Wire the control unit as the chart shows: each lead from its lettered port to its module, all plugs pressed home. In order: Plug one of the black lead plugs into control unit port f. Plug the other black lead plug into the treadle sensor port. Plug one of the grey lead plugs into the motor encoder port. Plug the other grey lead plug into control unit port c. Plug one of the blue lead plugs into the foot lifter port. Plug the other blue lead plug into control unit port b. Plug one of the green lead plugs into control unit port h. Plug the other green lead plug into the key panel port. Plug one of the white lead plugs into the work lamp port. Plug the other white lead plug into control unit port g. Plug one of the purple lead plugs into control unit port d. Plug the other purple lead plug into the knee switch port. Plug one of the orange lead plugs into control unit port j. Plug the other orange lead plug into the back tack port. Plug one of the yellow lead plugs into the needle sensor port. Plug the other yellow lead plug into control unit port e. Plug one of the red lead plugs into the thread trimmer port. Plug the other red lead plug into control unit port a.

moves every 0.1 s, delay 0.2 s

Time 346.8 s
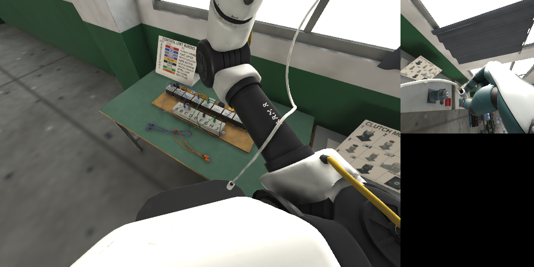C557 R567496312552578464579473555002t514535624i516559626m507544564r490543557l478541552e510540323 E488557

hold
hold
hold
hold
R501496493497502500500
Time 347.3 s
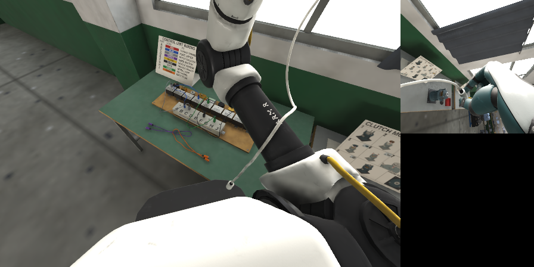C557 R567496312552578464579473555002t514535624i516559626m507544564r490543557l478541552e510540323 E488557

R503494488493505499500
R505490483489507498500
R505488480487509498500
R505484478485510498500
R504482477484511498500
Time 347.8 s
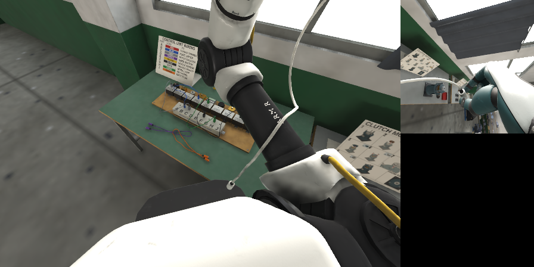C557 R569493307550572452582478552002t514535624i516559626m507544564r490543557l478541552e511538323 E488557

R503479478483512498500
R501478479483512497500
R500476481483511497500
R498475482483511497500t502509498i502491497
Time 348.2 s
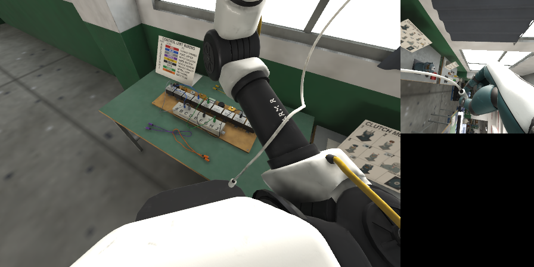C557 R571486298542558430589486543002t514535624i516559626m507544564r490543557l478541552e515535324 E488557

R497473483483512498500t502508498i501492497
R496471485483512498500
R495470487483511498500
R494469489482511497500i501493498
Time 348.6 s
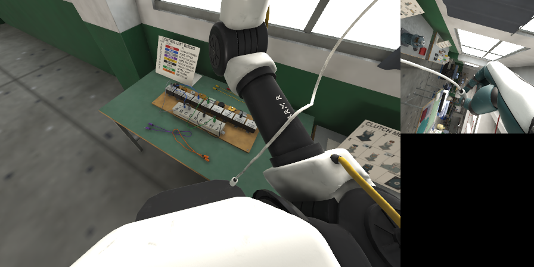C557 R570475290531538413595492531002t515535625i516559626m507544564r490543557l478541552e518532324 E488557

R493468492482511497500
R492468494483512497500
R491467496483512498500
R490466498483511498500
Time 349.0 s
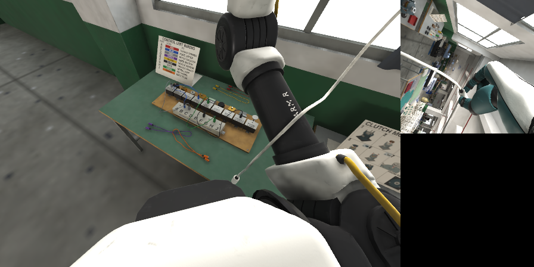C557 R567462287518515403598495517002t515535625i516559626m507544564r490543557l478541552e521529325 E488557

R489466500482511498500
R489466502482511497500t500509497i501491497
R489466506483511497500r500500499
R488466508483511497500i501492498
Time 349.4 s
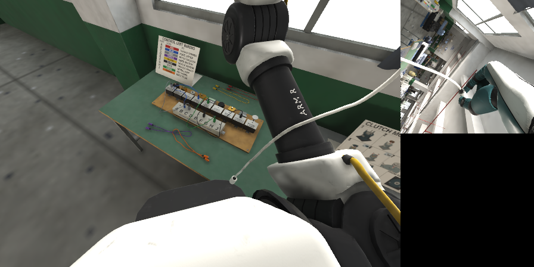C557 R563448287502490400600495502002t515535625i516559626m507544564r490543557l478541552e524527325 E488557

R487466510483511497500
R486467512482511497500
R486467515482511497500t501508498
R485468517483511497500t501509498i502491497
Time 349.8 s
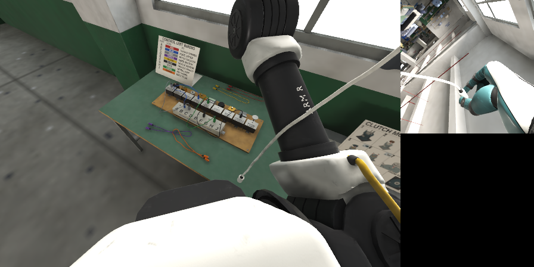C557 R558434291486468406599490489002t515535624i516559626m507544564r490543557l478541552e526524324 E488557

R484468519483511497500t501508498i501492497
R482469520482512497500
R481471522483512497500t501509497i501492497
R479473523483512497500
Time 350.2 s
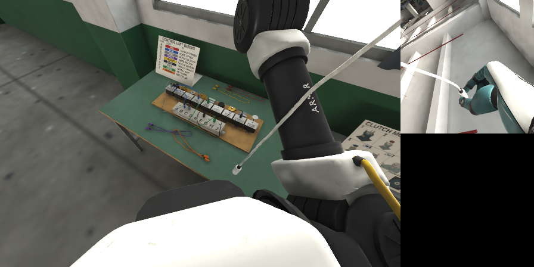C557 R551419301469445422595481476002t515535625i516559625m507544564r490543557l478541552e528521324 E488557

R475474524484513496500i501493498m499500499
R470477524484513495500i501492497
R463480522486514495500
R458484520488516494500t501511497i502490497
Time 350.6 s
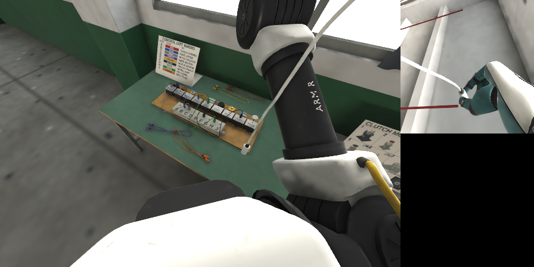C557 R542410311456433440590471467002t515535624i516559625m506544564r490543557l478541552e528519323 E488557

R451490516492518493500t501513496i502488496l500501499
R447496513495518491500t501514496i502487496
R445503511498518490500t502515495i502485495m500501499
R445508510500518489500t502517494i503484494
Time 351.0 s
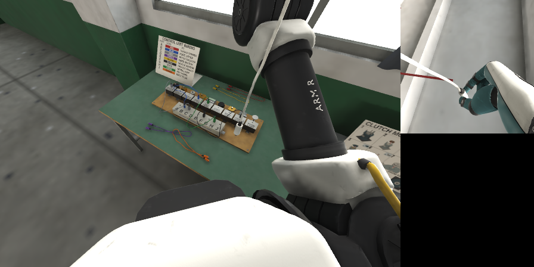C557 R524405320440430462578458453001t515536624i516559625m506544563r490543556l478542551e524517321 E488557

R447514510502517489500
R448517510503517488500
R451520511503516487500
R455521512504515487500
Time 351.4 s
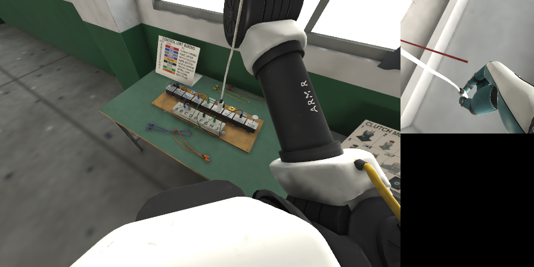C557 R503409326423440479558448437001t515536624i517559625m506545562r490543556l478542551e520519321 E488557

R462521512504512487500
R469519510503510489500
R476516508502508491500
R482512506502506493500t503514495i501486495r500501499
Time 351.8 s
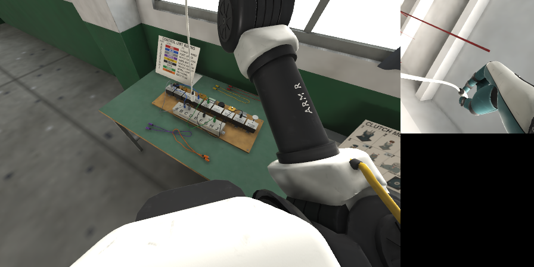C557 R486418332411454493535444425001t515536624i517559625m506545562r490543556l478542551e519520321 E488557

R490506502t503513496i501488496
Rt502508498i500493498
Rm500500501
R499498497r500499501l501500501
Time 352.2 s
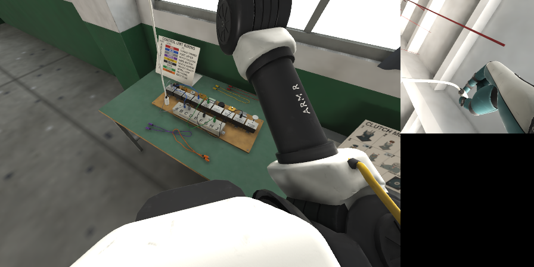C557 R480423335408461498526443422002t515535624i516559625m506545562r490544556l478542551e519521321 E488557

hold
hold
hold
R499499496
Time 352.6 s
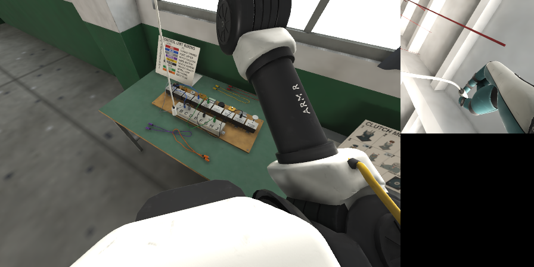C557 R480423335408461498526443422002t515535625i516559626m506545563r490543557l479542552e519521322 E488557

R499499495
hold
hold
hold
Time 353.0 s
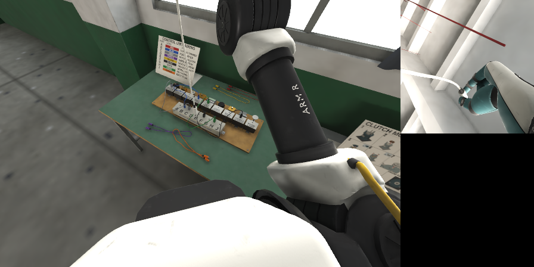C557 R480423335408461498526443422002t516535625i516559626m506545563r490543557l479542552e519521322 E488557

hold
hold
hold
hold
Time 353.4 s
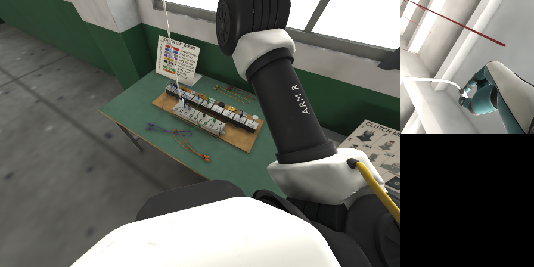C557 R480423335408461498526443422002t516535625i516559626m506545563r490543557l479542552e519521322 E488557

hold
hold
hold
hold
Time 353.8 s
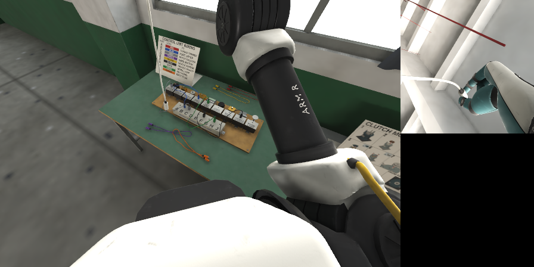C557 R480423335408461498526443422002t516535625i516559626m506545563r490543557l479542552e519521322 E488557

hold
Rt500508497m500499501l500499500
hold
hold
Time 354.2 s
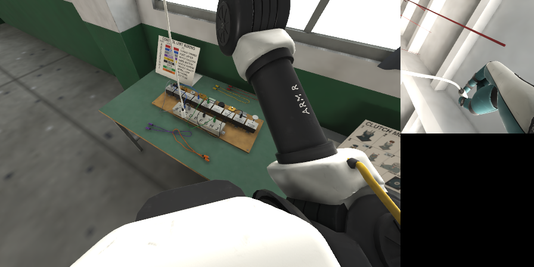C557 R480423335408461498526443422002t516535625i516559626m506545563r490543557l479542552e519521322 E488557

hold
hold
hold
hold
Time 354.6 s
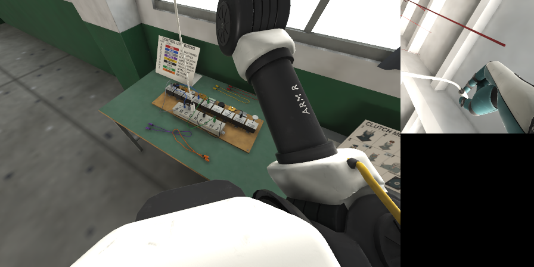C557 R480423335408461498526443422002t515535624i516559626m506544564r490543557l478541552e519521322 E488557

hold
hold
hold
hold
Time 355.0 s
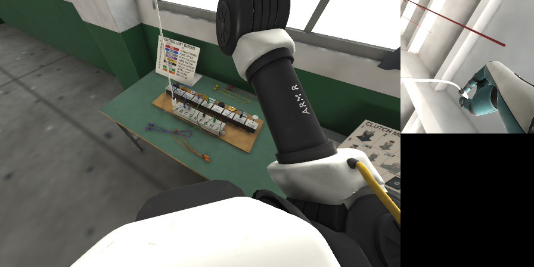C557 R480423335408461498526443422002t515535624i516559626m506544564r490543557l478541552e519521322 E488557

hold
hold
hold
hold
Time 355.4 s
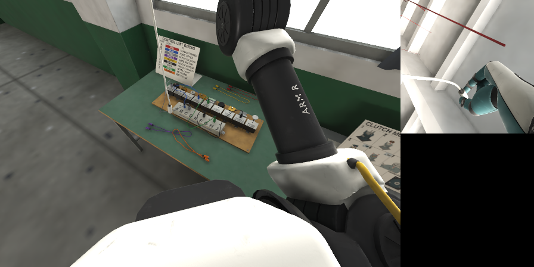C557 R480423335408461498526443422002t515535624i516559626m506544564r490543557l478541552e519521322 E488557

hold
hold
hold
hold
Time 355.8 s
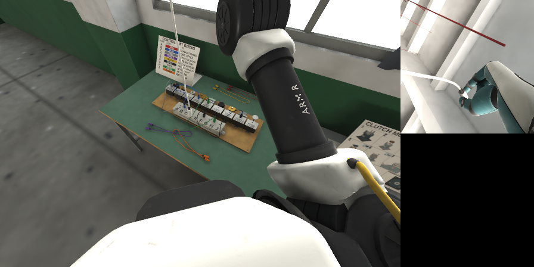C557 R480423335408461498526443422002t515535624i516559626m506544564r490543557l478541552e519521322 E488557

hold
hold
hold
hold
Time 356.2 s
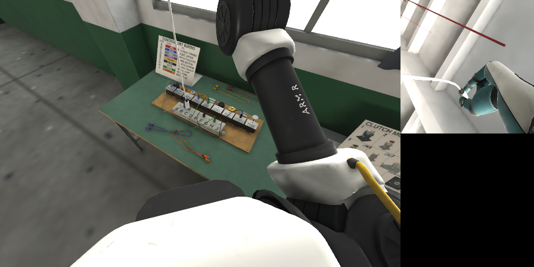C557 R480423335408461498526443422002t515535624i516559626m506544564r490543557l478541552e519521322 E488557

hold
R500499497
R507506495502500498500
R516514493504499495500
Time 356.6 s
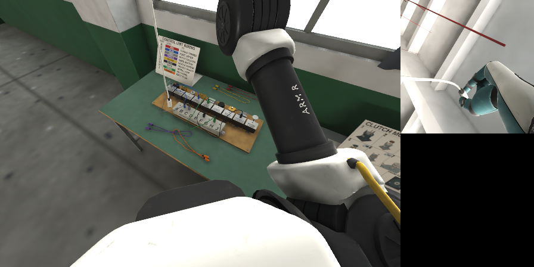C557 R480423335408461498526443422002t515535624i516559626m506544564r490543557l478541552e519521322 E488557

R525523492505499492500
R531529492506499490500t501509498i501491497
R534536493506500489500t501511497i502490497m500501500
R535541493506501487500t501512496i502488496m500501499l500501500
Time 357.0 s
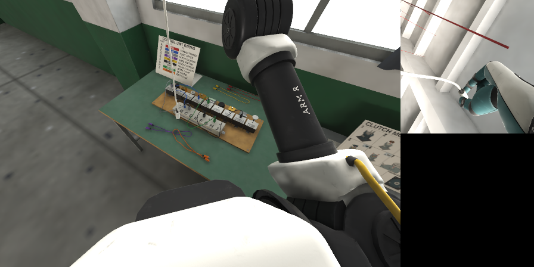C557 R489432332405470495521445419002t515535624i516559626m506544564r490543557l478541552e526527325 E488557

R533544494505503486500t501514495i502487495r500501499
R531545495505504486500t502515495i502485495
R530545497504504486500t502517495i503483494l500500499
R530545498503504486500
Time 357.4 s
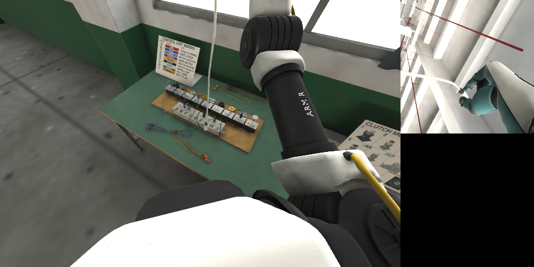C557 R501448331401486497510448415001t514536624i516559625m506545563r490543556l478542551e539537328 E488557

R529546498502505486500
R529547498502506486500t502517494
R528547498501506485500
R528547498501507485500
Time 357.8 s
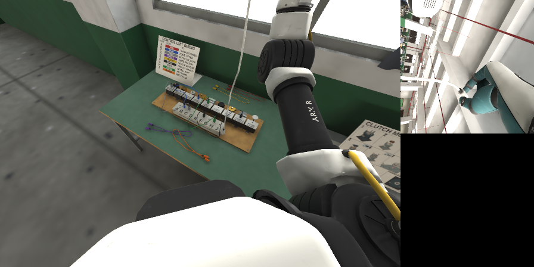C557 R514468331400504504494451413001t514536625i516559626m506545563r490543556l478542551e553548328 E488557

R528546497500507485500
R528546495500506485500
R529546494499506485500
R528546493498506485500
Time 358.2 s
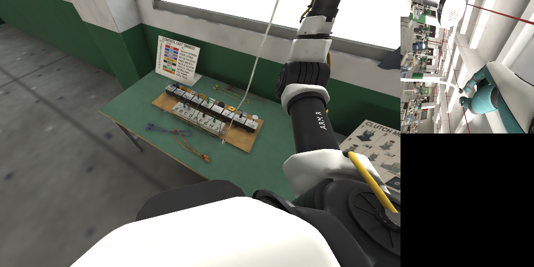C557 R526489331404524514476454415001t514536625i516559626m506545563r490543556l478542551e569559323 E488557

R528545492498506484500
R528545490497505484500
R528544488496504484500t503516494
R528545487495503483500
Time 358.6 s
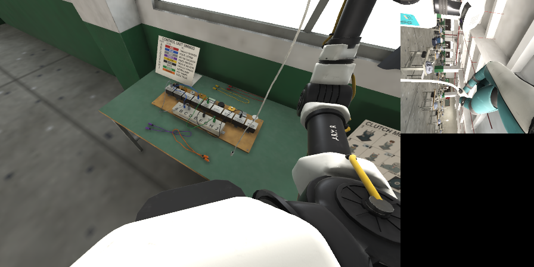C557 R538509329413544521460459418001t514536625i516559626m506545563r490543556l478542551e587567312 E488557

R525546487493502482500
R521547488490501483500
R514549492487500484500
R507551497485501486500
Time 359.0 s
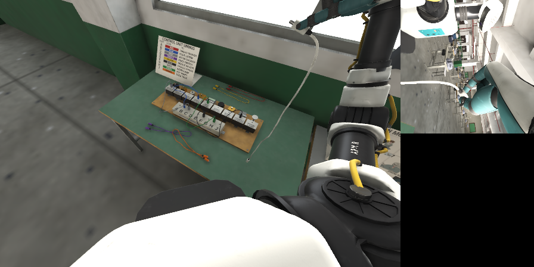C557 R551531324428566519446462425001t515536624i516559626m506545563r490543556l478542551e604569294 E488557

R500554505484503489500
R496554511484505492500
R494554518485508495500
R493552522487511498500
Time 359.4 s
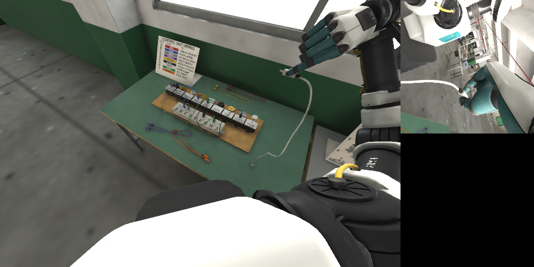C557 R553551324438578507439457434001t515536624i516559626m506545563r490543556l478542551e610572283 E488557

R493550526488514499500
R493548528489516499500
R495547531491518499500
R497544532492519499500
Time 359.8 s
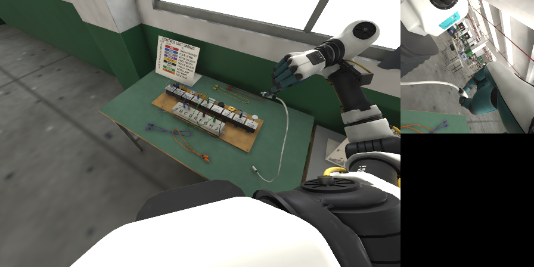C557 R550575334441581501427447457001t515536624i516559626m506545563r490543556l478542551e607582281 E488557

R500542532494520499500
R503540532494520499500
R506539532495520498500
R508540532495520497500
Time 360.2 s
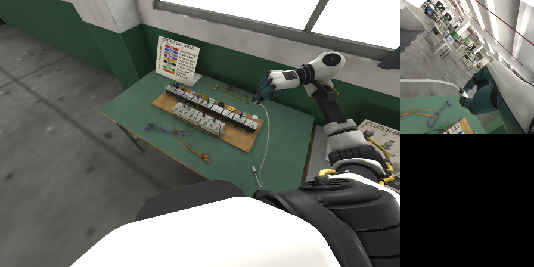C557 R550591346442581507419445480001t515536624i516559626m506545563r490543556l478542551e604590279 E488557

R511540531495520497500
R513539529495520497500
R515539527495520496500
R517539525495520496500
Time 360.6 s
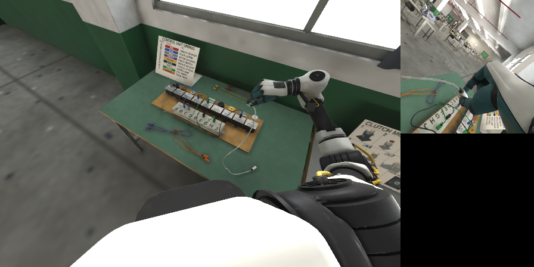C557 R555608359448584515416446507001t515536624i516559626m506545563r490543556l478542551e600595278 E488557

R519539522495519496500t504517494i502484494
R521540521495519496500
R521539518494519496500
R522538516494519496500
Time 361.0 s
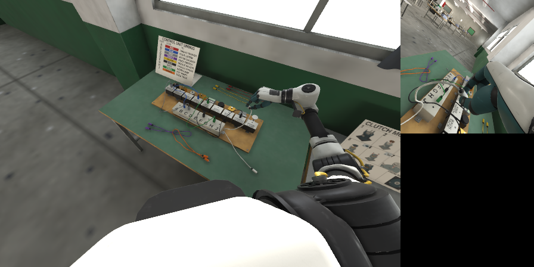C557 R563625369457588521419452534001t516536624i516559626m506545563r490543556l478542551e597599278 E488557

R523537513493519496500
R523536511493519496500t501516494
R523535508493519496500
R523534506493520497500
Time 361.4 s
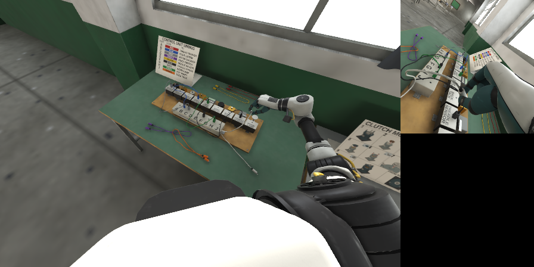C557 R574643376468592522431462561001t517536625i516559626m506545563r490543556l478542551e595601278 E488557

R523530504493519499500
R522528502492519500500
R520524500492519502500
R518520499493519503500
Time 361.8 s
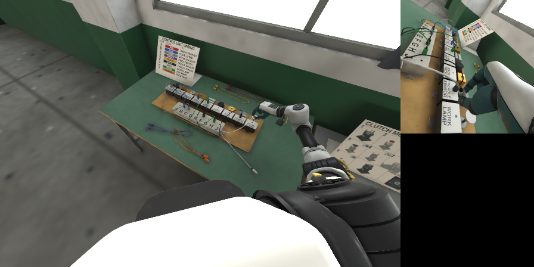C557 R583656378475595520447469579001t517536624i516559626m506545563r490543556l478542551e593604277 E488557

R516515499493518505500t500516494
R513511499494517507500t500515495i503485494
R511507499494517509500t499510497i502490497
R510504498494517510500t499507498i501492498
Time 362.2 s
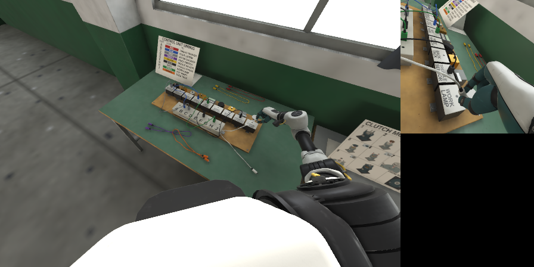C557 R590664378474595516470476592001t516536624i516559626m506545563r490543556l478542551e592605277 E488557

R508500499495516511500l501500501
R507498500495516512500i501492497m500500501r499499501
R505496501496515513500
R504495502496514513500
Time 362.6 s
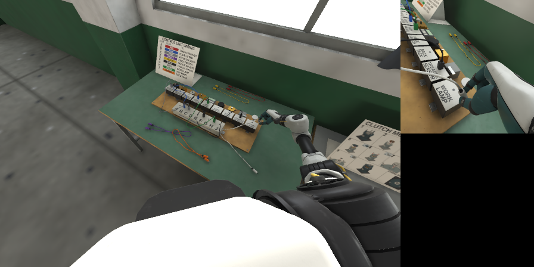C557 R594666378463592516496481598002t515535625i516559626m506545563r490543556l478542551e592605275 E488557

R503495502496514514500
R503494502497513515500
R502495502497512515500
R502496502497511515500
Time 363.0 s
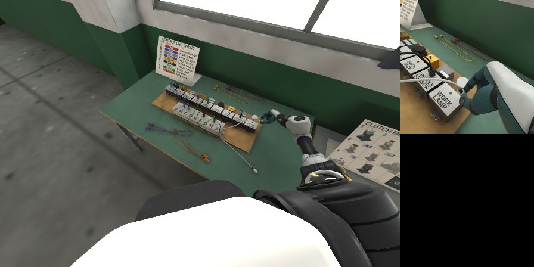C557 R596665379450584520519488598002t515535625i516559625m506545564r489542557l478542552e592605275 E488557

R500500503498510514500
R499504502499508512500
R496509501499505508500
R496510500499503504500
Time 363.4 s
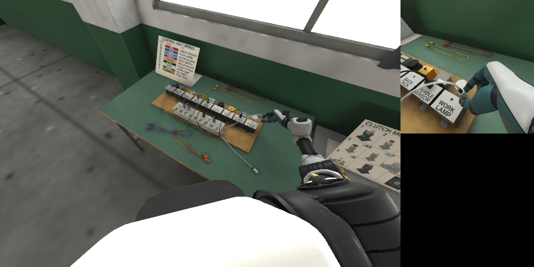C557 R596664381437573526535497594002t515535625i516559625m506545564r489542557l478542552e590606277 E488557

R496507500
hold
R499498499500500500500
hold
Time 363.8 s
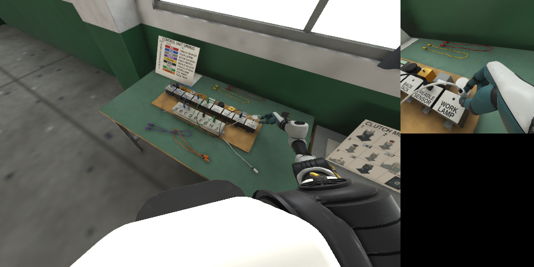C557 R595668381434570527538500592002t515535625i516559625m506545564r489542557l478542552e587607279 E488557

hold
hold
hold
R500497500
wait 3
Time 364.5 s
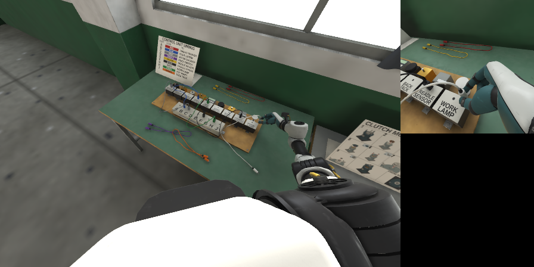C557 R595668381434570527538500592002t515535625i516559625m506545564r489542557l478542552e587607279 E488557

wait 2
R493499501500500503500t502508498
R488500504500500505500
R484502506499500507500
R484503505499500507500
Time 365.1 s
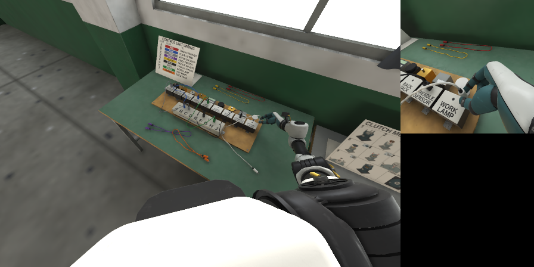C557 R593668382431567527538501592002t515535625i516559625m506545564r489542557l478542552e586607281 E488557

R487503504499500506500
R489502502500500504500
R493501501500500502500
R496501499500500501500
